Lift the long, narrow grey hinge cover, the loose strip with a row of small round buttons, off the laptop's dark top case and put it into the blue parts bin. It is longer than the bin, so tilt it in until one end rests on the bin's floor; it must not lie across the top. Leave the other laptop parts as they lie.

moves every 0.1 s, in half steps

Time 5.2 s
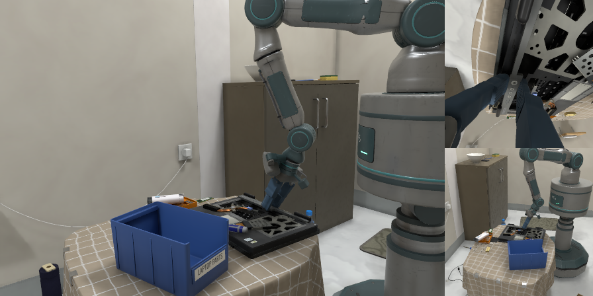C510 R535595513463590521421481441020e534445505

R502462500
R502450500
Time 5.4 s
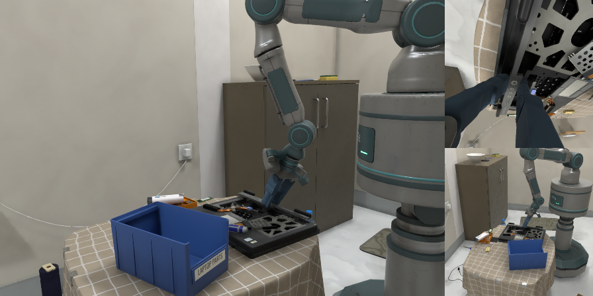C510 R535591513463590521421481441020e535441505

R500446500
R500450498
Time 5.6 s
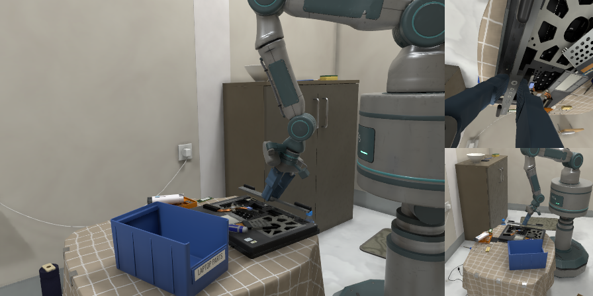C510 R535586513463590521421481441020e536436505

R500462498
R502476500
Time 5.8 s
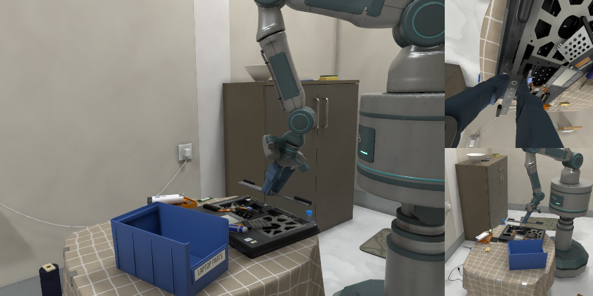C510 R535582512463590521421481441020e538431504

R502488500
hold
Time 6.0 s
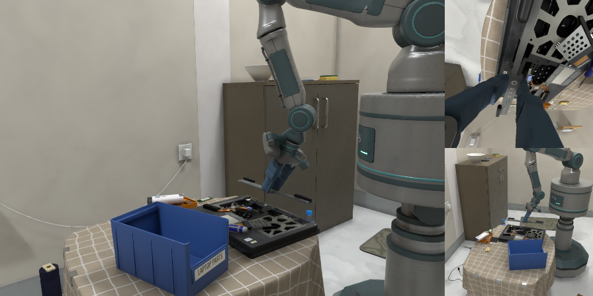C510 R535581512463590521421481441020e538430504

hold
hold
